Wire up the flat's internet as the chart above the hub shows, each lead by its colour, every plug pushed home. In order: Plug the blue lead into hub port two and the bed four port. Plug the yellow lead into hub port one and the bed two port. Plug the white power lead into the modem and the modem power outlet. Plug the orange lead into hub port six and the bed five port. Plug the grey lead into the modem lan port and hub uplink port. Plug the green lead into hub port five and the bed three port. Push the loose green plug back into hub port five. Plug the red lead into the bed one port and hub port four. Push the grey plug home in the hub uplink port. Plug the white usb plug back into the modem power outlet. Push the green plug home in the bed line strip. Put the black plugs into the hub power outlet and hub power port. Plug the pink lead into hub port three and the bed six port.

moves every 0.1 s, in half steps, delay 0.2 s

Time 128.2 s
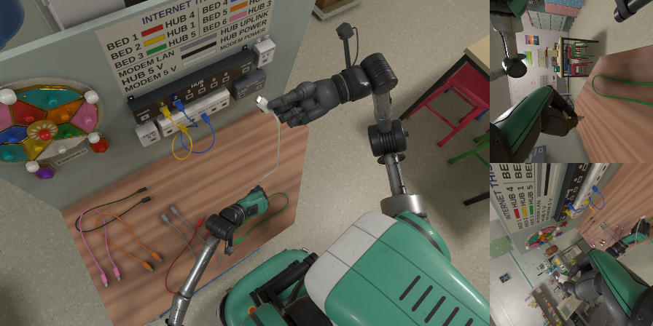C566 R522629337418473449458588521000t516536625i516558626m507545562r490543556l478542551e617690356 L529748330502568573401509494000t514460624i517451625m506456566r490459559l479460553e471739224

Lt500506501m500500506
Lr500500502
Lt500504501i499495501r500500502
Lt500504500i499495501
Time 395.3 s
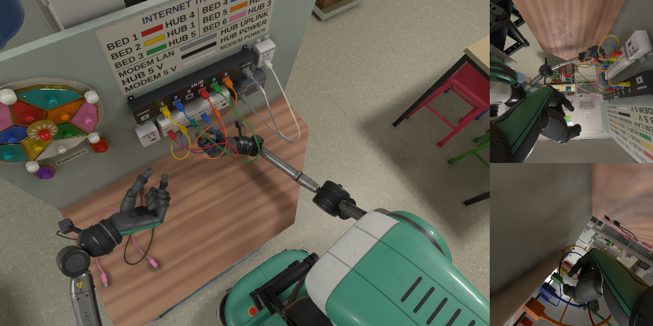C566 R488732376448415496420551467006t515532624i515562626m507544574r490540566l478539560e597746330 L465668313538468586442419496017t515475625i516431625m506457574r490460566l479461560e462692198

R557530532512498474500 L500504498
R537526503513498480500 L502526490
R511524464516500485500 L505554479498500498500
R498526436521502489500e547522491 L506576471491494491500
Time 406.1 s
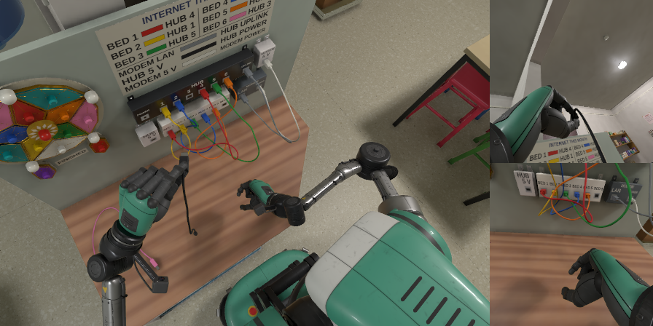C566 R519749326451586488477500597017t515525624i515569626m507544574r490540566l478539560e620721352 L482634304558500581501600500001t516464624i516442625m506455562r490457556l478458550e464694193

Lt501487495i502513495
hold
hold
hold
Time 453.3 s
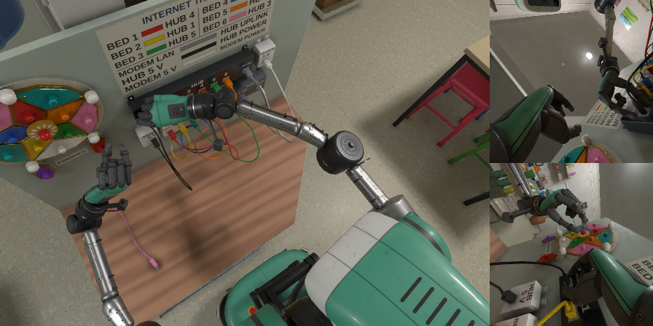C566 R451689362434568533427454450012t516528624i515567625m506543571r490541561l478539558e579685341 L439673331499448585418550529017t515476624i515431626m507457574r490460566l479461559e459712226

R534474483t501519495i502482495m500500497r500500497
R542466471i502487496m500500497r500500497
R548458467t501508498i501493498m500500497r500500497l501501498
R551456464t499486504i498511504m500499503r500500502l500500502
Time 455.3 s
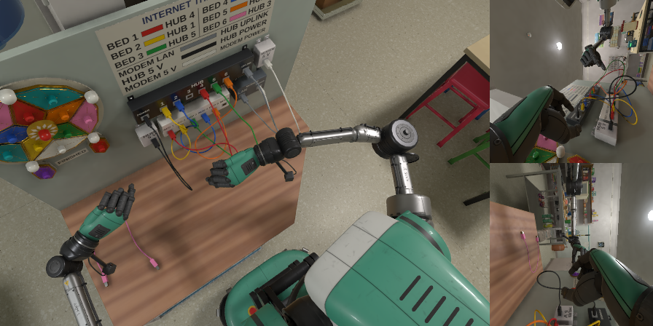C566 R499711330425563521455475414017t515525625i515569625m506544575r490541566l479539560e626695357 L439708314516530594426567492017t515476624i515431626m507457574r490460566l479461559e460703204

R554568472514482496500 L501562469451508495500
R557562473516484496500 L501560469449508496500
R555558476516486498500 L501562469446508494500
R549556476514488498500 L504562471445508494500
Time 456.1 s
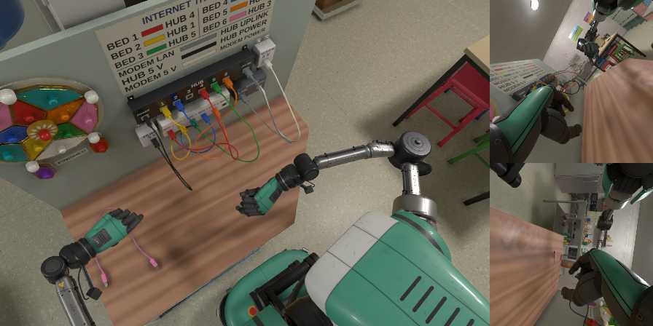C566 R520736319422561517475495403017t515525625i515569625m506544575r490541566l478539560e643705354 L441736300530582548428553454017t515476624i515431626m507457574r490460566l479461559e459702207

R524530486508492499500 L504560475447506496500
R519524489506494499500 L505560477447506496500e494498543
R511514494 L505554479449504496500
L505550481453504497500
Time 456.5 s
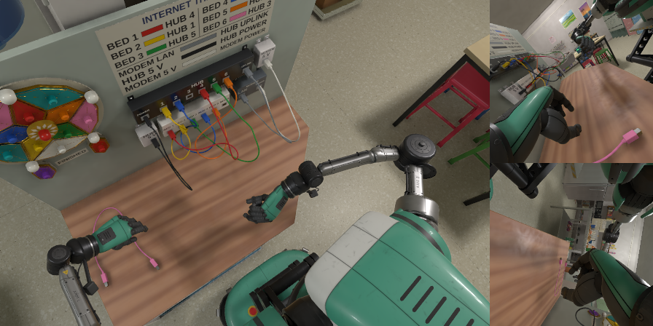C566 R525742316422560516480500402017t515525625i515569625m506544575r490541566l478539560e646706352 L442749293535593513428535440017t515476624i515431626m507457574r490460566l479461559e458702215

L507546481459504496500
L509544478461502498500
L509538480465502497500
L508534483469502499500
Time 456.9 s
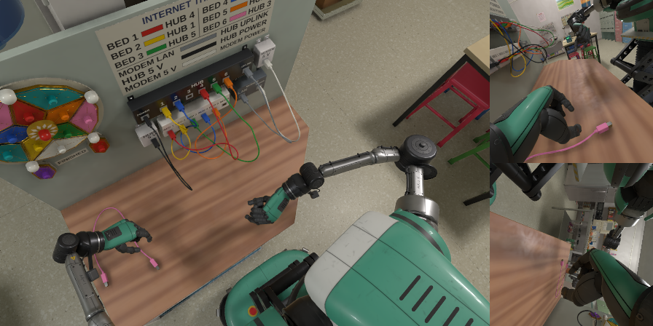C566 R526743316422560516480500402017t515525625i515569625m506544575r490541566l479539560e647706352 L443760288538591482427517433017t515476624i515431626m507457574r490460566l479461559e458703223

L508530485473502498500
L508526485478502499500
L506520485480500499500
L504516489484500500500
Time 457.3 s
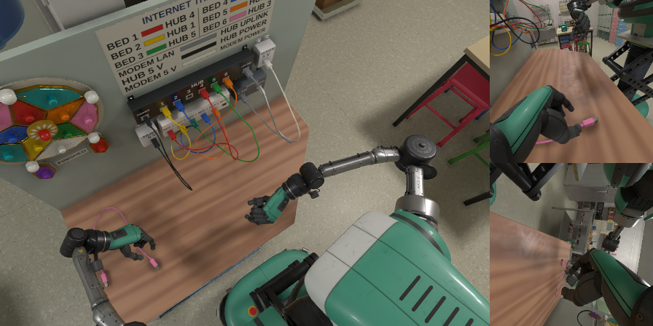C566 R526743316422560516480500402017t515525625i515569625m506544575r490541566l479539560e647706352 L445766284539585464427505432017t515476624i515431626m507457574r490460566l479461559e458705228

L503508495492500499500
L502502498
hold
hold
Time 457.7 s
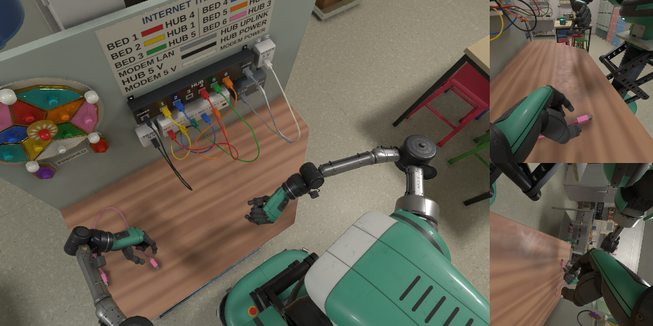C566 R526743316422560516480500402017t515525625i515569625m506544575r490541566l479539560e647706352 L446768282540582458427500432017t515476624i515431626m507457574r490460566l479461559e458706229

L501510494
L504522487
L508526485502498502500
L508522485504498501500
L508518489
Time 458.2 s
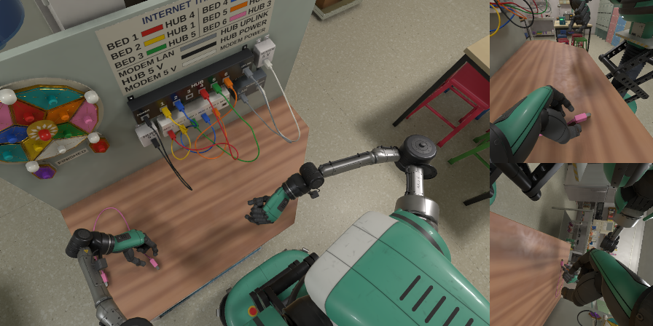C566 R526743316422560516480500402017t515525625i515569625m506544575r490541566l479539560e647706352 L447772280539582459427500431017t515476624i515431626m507457574r490460566l479461559e458707227

L507514491t500496500i500503500
L503508495t500494500i500505500
L502506498i500505500
Lt499495500i500506500
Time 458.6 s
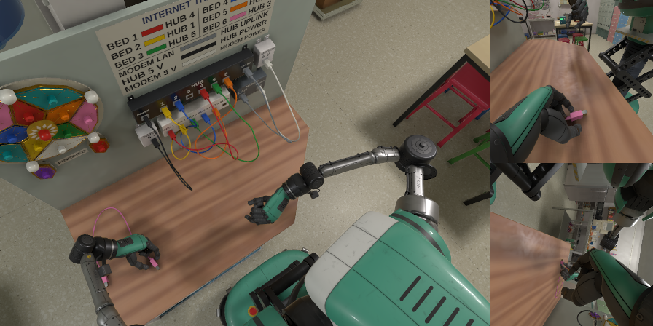C566 R526743316422560516480500402017t515525625i515569625m506544575r490541566l479539560e647706352 L448774278539583460427501431014t516474625i515433626m507457574r490460566l479461559e458708225

Lt498494500i500506500
Li500506500
Lt498494499i501507499
Lt498493499i501507499
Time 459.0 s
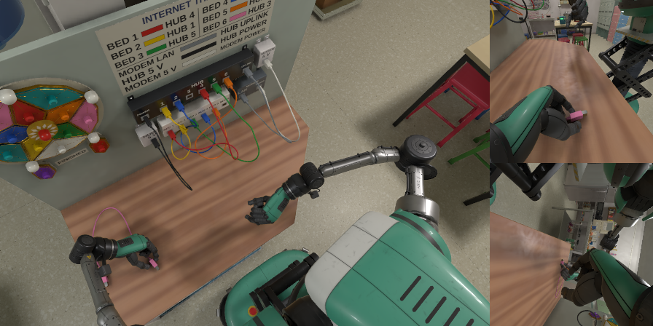C566 R526743316422560516480500402017t515525625i515569625m506544575r490541566l479539560e647706352 L448774278539583460427501431007t517469625i515439626m507457574r490460566l479461559e458708225

Li501506500
Lt498494498i501505498
Lt500483494i503515493m500500498r500500498l500499498
Lt501473488i505525487m500500497r500500497l501500497
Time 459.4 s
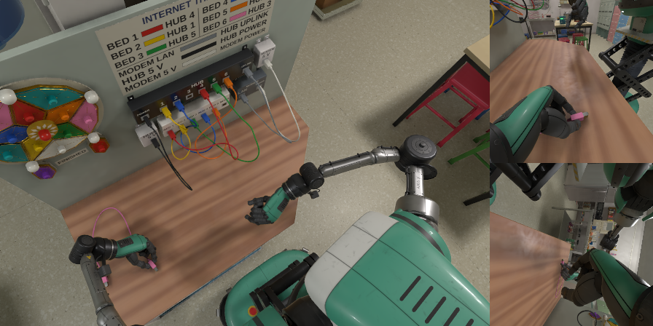C566 R526743316422560516480500402017t515525625i515569625m506544575r490541566l479539560e647706352 L447774278539583460427501431002t517467625i516443626m507457574r490460566l479461559e458708225

Lt501470486i505526486m500500497l501500497
Lt501471487i505526487m500500497r500500497l501499498
L502498500502500500500m500500497r500500497l501500498
L501474504506504501500m500500497l500500498
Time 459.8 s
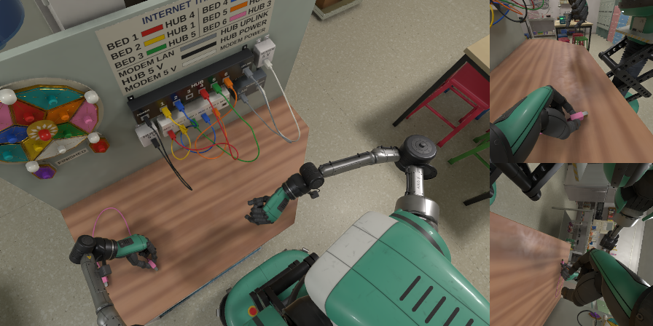C566 R526743316422560516480500402017t515525625i515569625m506544575r490541566l479539560e647706352 L448774278539583460427501431000t518465624i516445625m507457571r490460563l479461556e458708225

L499446508512508502500t501475490i505524489m500500497r500500497l500500498
L497434521525516506500t500483494i503517493m500500497l500500498
L497436535538526510500t499488496i502512495m500500497r500499497l500499498
L497436545542530512500m500500497l500499498
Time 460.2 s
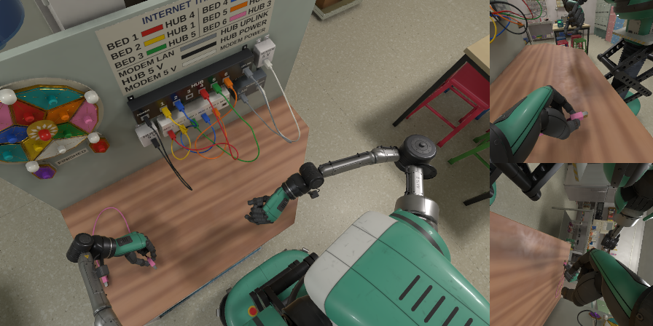C566 R526743316422560516480500402017t515525625i515569625m506544575r490541566l479539560e647706352 L447766280535587466423506436000t517465624i516444625m507456567r491460559l479460553e458705222

L501436548545530514500m500500497
L505434550545532515500m500499498r499499498l500499499
L507432549543532516500t500486496i502514495
L512432551543532516500t500487496i502513495m500499499r499499499l500499499
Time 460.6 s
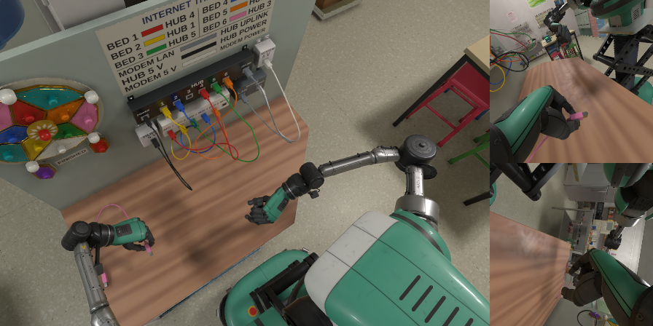C566 R526743316422560516480500402017t515525625i515569625m506544575r490541566l479539560e647706352 L447753291520597490410514458001t517466624i516443625m507456563r490459557l479459552e458701221

L516432550543532516500t500486496i502514495r500498499
L518430550543532518500t500486495e499476506
L519426548541530520500t501483494i503517493
L521426545541530520500t501480492i504520491
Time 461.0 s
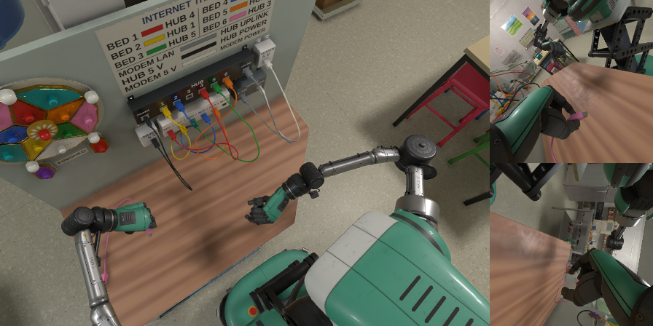C566 R526743316422560516480500402017t515525625i515569625m506544575r490541566l479539560e647706352 L449739303509598517402511485002t517466624i516443625m507455563r490457556l478458551e457697223

L523426543541532520500t501483494i503517493
L526424541540532522500t501480493i504520492
L528422538540532522500t500488496i502513495
L529420534540532524500t501485495i503516494
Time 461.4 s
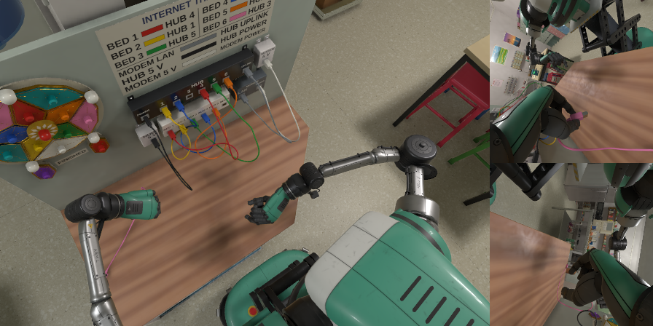C566 R526743316422560516480500402017t515525625i515569625m506544575r490541566l479539560e647706352 L453723314501590544400496509001t517465624i516444625m507455563r490457556l478458551e458693224

L529418530540530524500t501482493i504519492
L530418526538530527500t500487496i502513495
L532416522538530527500t500485495i500516493
L533414517538532527500t502487496i496515494e502478500
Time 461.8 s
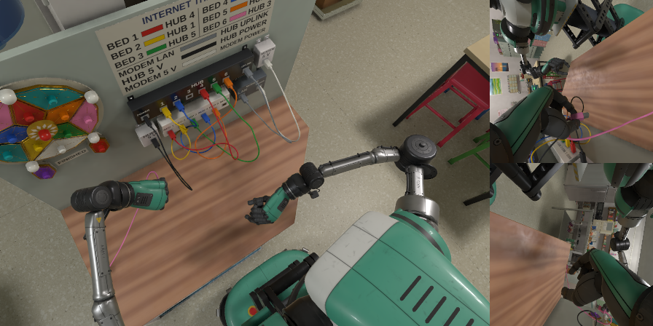C566 R526743316422560516480500402017t515525625i515569625m506544575r490541566l479539560e647706352 L459705321498573568407473527001t516465624i523444626m507455563r490457556l478458551e458689224

L532414511537530529500t504486495i501515494e503474495
L533414507537530531500i503514494
L537412503537530531500t502487496i502513495
L536416497535528531500t501484495i502515494
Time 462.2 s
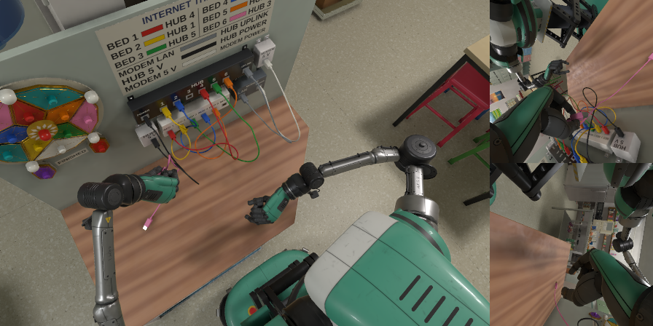C566 R526743316422560516480500402017t515525625i515569625m506544575r490541566l478539560e647706352 L466686325502552585423446535001t517466624i516444625m507455562r490457556l478458551e458684224

L533416493535528531500t501486495i502514494
L532420487533526531500t501487496i502512496
L532424483531526532500t501486495i502514495
L531428479529524530500t501487496i502512496
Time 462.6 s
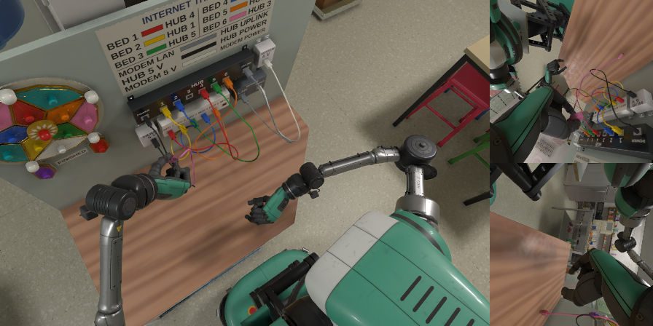C566 R526743316422560516480500402017t515525625i515569625m506544575r490541566l479539560e647706352 L474668324511531594445422532002t518466624i516444625m507455562r490457556l478458551e459681223

L529432477527522528500i502513495
L527438476524518527500
L522444474524518525500
L522448474522516525500
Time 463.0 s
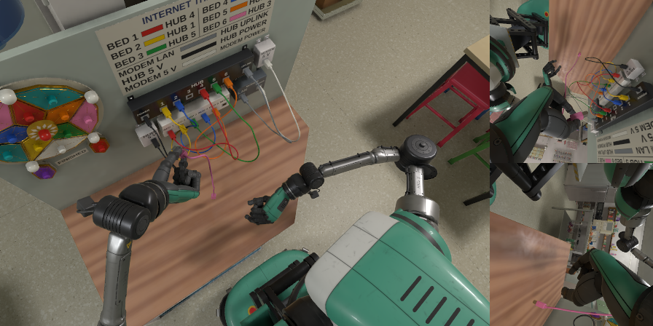C566 R526743316422560516480500402017t515525625i515569625m506544575r490541566l479539560e647706352 L480653320521516597468408522002t518466624i516444625m507455562r490457556l478458551e460679221

L520452473520514523500t501486495i503514494
L518458475517514522500t500487496i502513495e504490483
L516462475517512520500
L515466476515510518500t501487496
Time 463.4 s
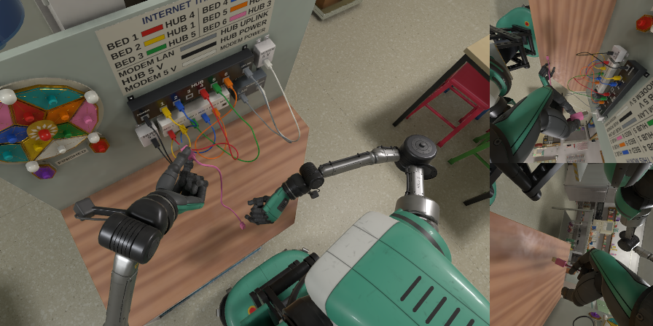C566 R526743316422560516480500402017t515525625i515569625m506544575r490541566l478539560e647706352 L485643314530506595487401510002t518466624i517444625m507455562r490457556l478458551e460677218

L513470478513510516500
L510470484508508511500
L507472491505504507500
L503480495
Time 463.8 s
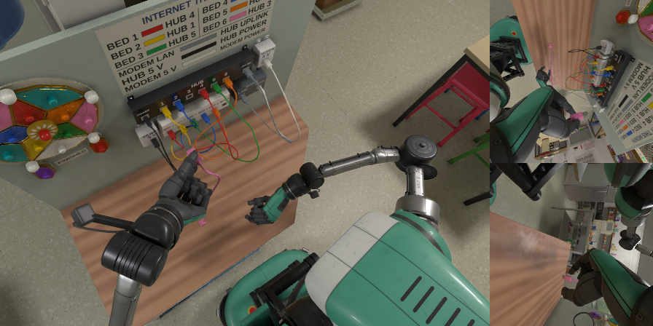C566 R526743316422560516480500402017t515525625i515569625m506544575r490541566l479539560e647706352 L488636310536501593499400502002t517466624i516444625m507455562r490457556l478458551e461675217

hold
hold
hold
hold
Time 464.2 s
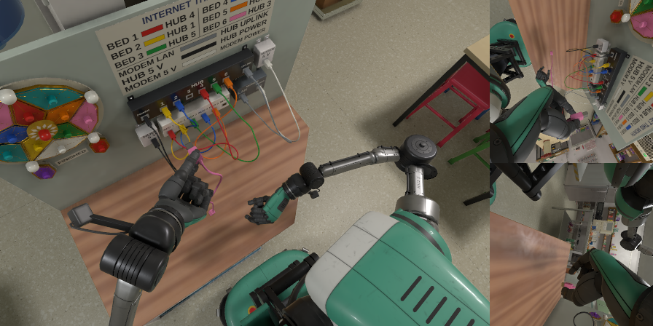C566 R526743316422560516480500402017t515525625i515569625m506544575r490541566l479539560e647706352 L488633309536501593500400501002t517466624i516444625m507455562r490457556l478458551e461674218

hold
hold
hold
hold
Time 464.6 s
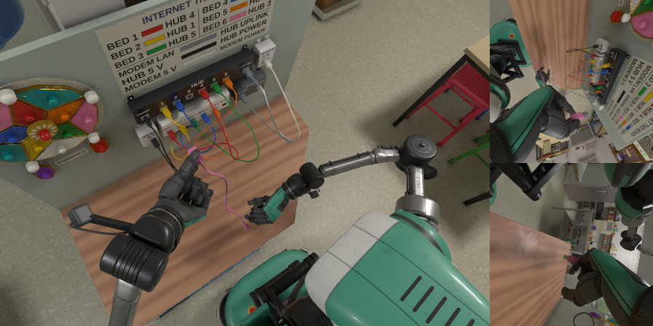C566 R526743316422560516480500402017t515525625i515569625m506544575r490541566l479539560e647706352 L488633309536501593500400501002t517466624i516444625m507455562r490457556l478458551e461674218

hold
hold
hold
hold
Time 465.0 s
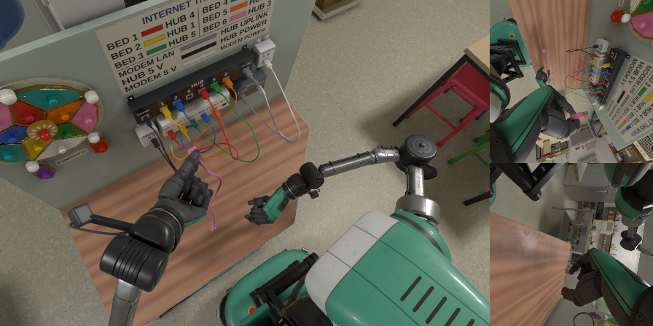C566 R526743316422560516480500402017t515525625i515569625m506544575r490541566l479539560e647706352 L488633309536501593500400501002t517466624i516444625m507455562r490457556l478458551e461674218

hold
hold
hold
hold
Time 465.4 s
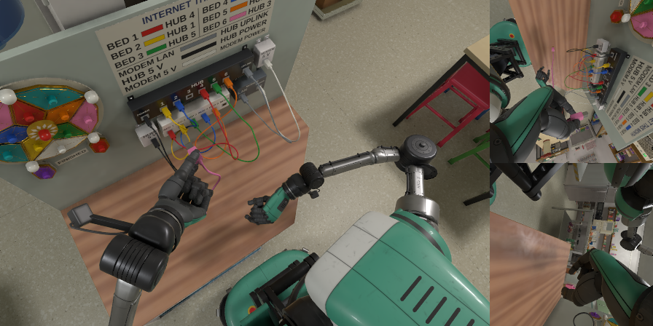C566 R526743316422560516480500402017t515525625i515569625m506544575r490541566l479539560e647706352 L488633309536501593500400501002t517466624i516444625m507455562r490457556l478458551e461674218

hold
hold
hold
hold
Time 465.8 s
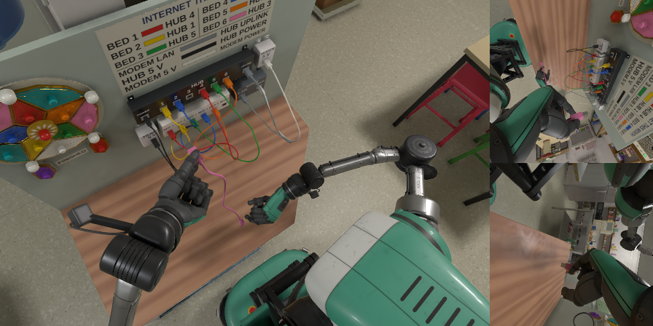C566 R526743316422560516480500402017t515525625i515569625m506544575r490541566l479539560e647706352 L488633309536501593500400501002t517466624i516444625m507455562r490457556l478458551e461674218

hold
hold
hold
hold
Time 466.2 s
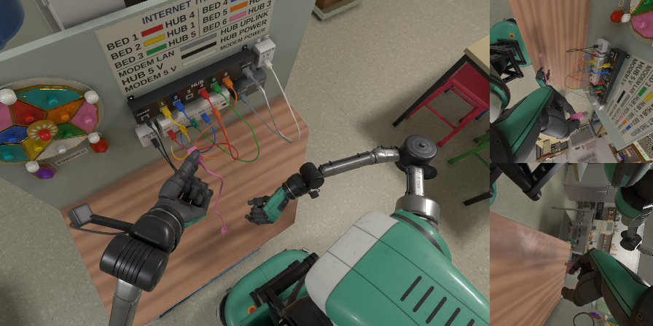C566 R526743316422560516480500402017t515525625i515569625m506544575r490541566l479539560e647706352 L488633309536501593500400501002t517466624i516444625m507455562r490457556l478458551e461674218

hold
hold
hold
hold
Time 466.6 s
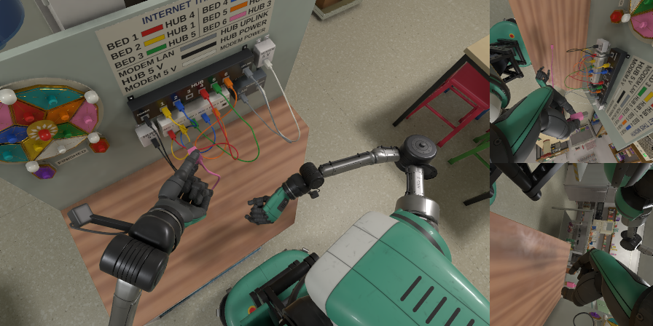C566 R526743316422560516480500402017t515525625i515569625m506544575r490541566l478539560e647706352 L488633309536501593500400501002t517466624i516444625m507455562r490457556l478458551e461674218

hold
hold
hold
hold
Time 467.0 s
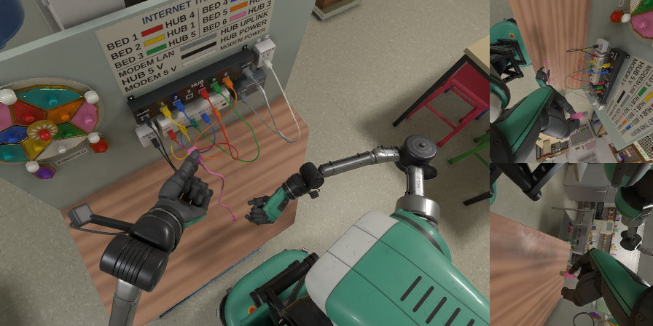C566 R526743316422560516480500402017t515525625i515569625m506544575r490541566l479539560e647706352 L488633309536501593500400501002t517466624i516444625m507455562r490457556l478458551e461674218

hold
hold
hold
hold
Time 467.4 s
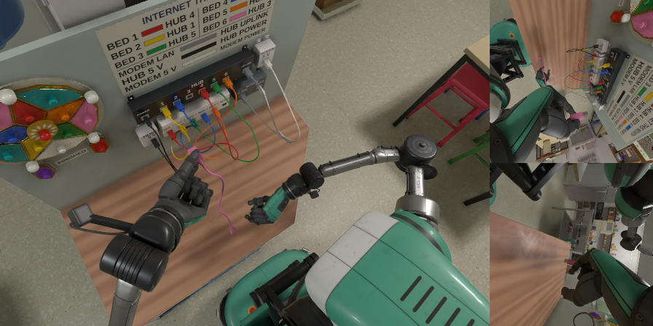C566 R526743316422560516480500402017t515525625i515569625m506544575r490541566l479539560e647706352 L488633309536501593500400501002t517466624i516444625m507455562r490457556l478458551e461674218

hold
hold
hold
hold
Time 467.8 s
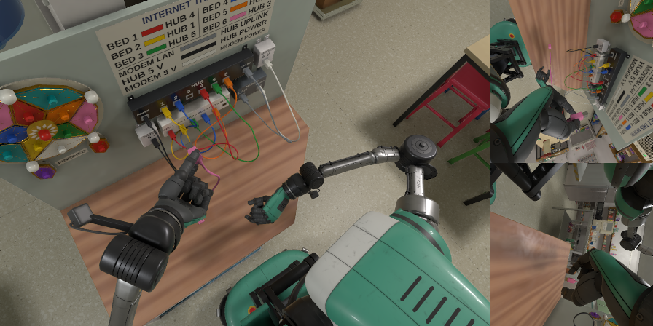C566 R526743316422560516480500402017t515525625i515569625m506544575r490541566l479539560e647706352 L488633309536501593500400501002t517466624i516444625m507455562r490457556l478458551e461674218

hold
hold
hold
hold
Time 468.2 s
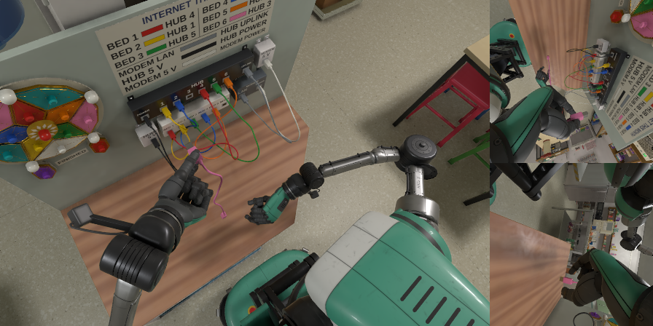C566 R526743316422560516480500402017t515525625i515569625m506544575r490541566l479539560e647706352 L488633309536501593500400501002t517466624i516444625m507455562r490457556l478458551e461674218

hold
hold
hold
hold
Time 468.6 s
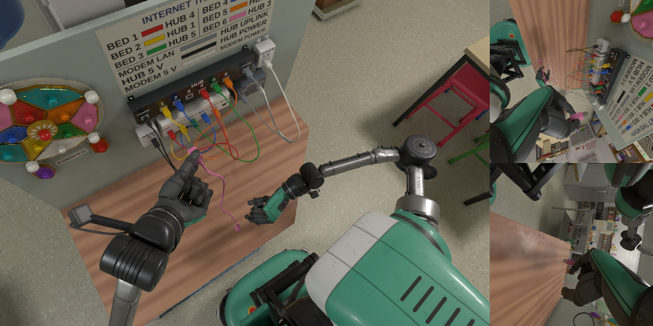C566 R526743316422560516480500402017t515525625i515569625m506544575r490541566l479539560e647706352 L488633309536501593500400501002t517466624i516444625m507455562r490457556l478458551e461674218

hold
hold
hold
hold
